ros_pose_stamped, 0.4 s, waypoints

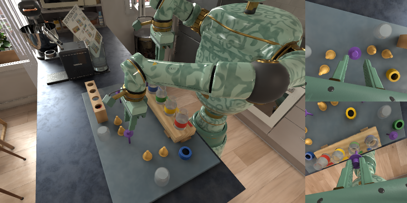R 408 -60 263, 0 0 -100, -16 -99 0, 16. L 597 80 134, 18 0 -98, 0 -100 0, 34. Base. Camera 696 418 572, -35 -63 -69, -89 46 3
right_pose: {position: {x: 0.4083, y: -0.0597, z: 0.2628}, orientation: {x: 0.997, y: -0.083, z: 0.002, w: 0.000}}
right_gripper: {position: 0.0158}
left_pose: {position: {x: 0.5967, y: 0.0803, z: 0.1343}, orientation: {x: -0.996, y: 0.001, z: -0.090, w: 0.002}}
left_gripper: {position: 0.0338}
base: {forward: 0.0000, left: 0.0000, turn_left: 0.000}

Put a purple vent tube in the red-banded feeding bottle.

right_pose: {position: {x: 0.3954, y: -0.0437, z: 0.1868}, orientation: {x: 0.997, y: -0.076, z: 0.002, w: 0.000}}
right_gripper: {position: 0.0068}
left_pose: {position: {x: 0.6068, y: 0.0847, z: 0.1256}, orientation: {x: -0.995, y: 0.001, z: -0.095, w: 0.003}}
base: {forward: 0.0000, left: 0.0001, turn_left: 0.000}
